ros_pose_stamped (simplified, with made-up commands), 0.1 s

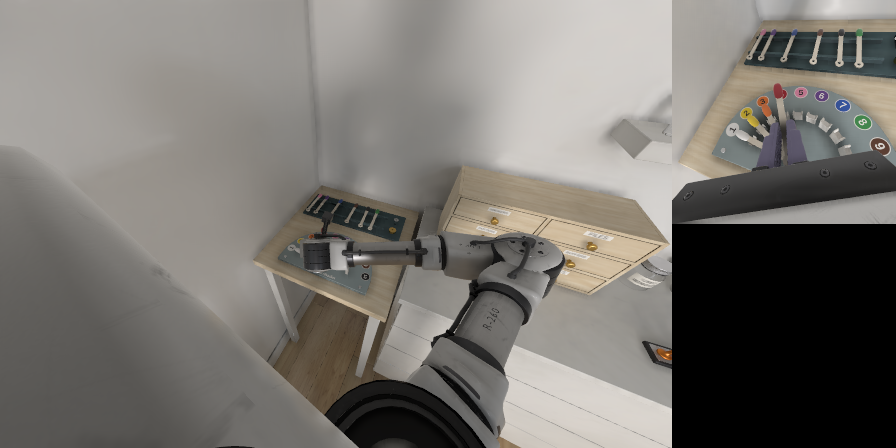R 595 345 882, 59 43 -69, 59 -81 0, 9. Camera 237 47 1420, 59 41 -70, 57 -82 0
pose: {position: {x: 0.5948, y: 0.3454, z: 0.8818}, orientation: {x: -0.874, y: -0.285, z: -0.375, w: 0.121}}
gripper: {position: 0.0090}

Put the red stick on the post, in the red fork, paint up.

pose: {position: {x: 0.5937, y: 0.3456, z: 0.8800}, orientation: {x: -0.874, y: -0.286, z: -0.374, w: 0.122}}
gripper: {position: 0.0000}
